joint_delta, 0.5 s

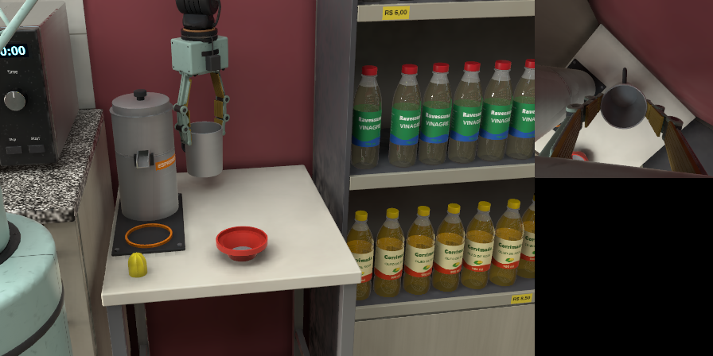R joints 24 56 82 1 42 120, 863 -363 164, 0 1 -100, 58 -82 -1, 97. Torso joints 165. Camera -703 -308 703, 91 -13 -40, -14 -99 -1

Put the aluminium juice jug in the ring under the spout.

R543451587492459068491
